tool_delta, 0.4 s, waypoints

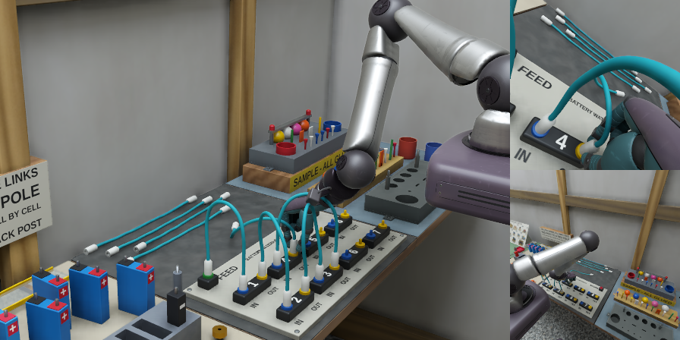R 104 655 1319, -5 100 4, -78 -6 62, 3, tips 15 33 125, 16 59 127, 7 44 66, -10 42 59, -22 41 53. Base. Camera 714, 1 35 94, 100 -3 0

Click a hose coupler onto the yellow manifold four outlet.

R481510463495496481507t500495499i499507498m499500506r500499504l500499503 B500500500
